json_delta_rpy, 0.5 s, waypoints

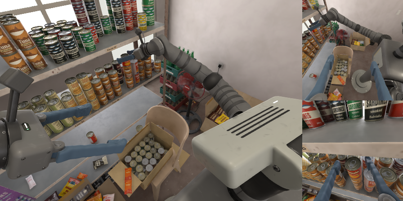R 787 -108 554, 82 39 -43, 43 -90 0, 84. L 291 197 687, 17 -77 -61, -98 -17 -6, 124. Camera 61 209 958, 59 -39 -70, -59 -81 -4

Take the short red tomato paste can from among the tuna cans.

{"right": {"position": {"x": 0.6, "y": 0.2, "z": -0.1}, "rotation": {"roll": 0.0, "pitch": -0.2, "yaw": -0.1}, "grip": 0.35}, "left": {"position": {"x": -0.3, "y": 0.0, "z": 0.1}, "grip": 0.68}}
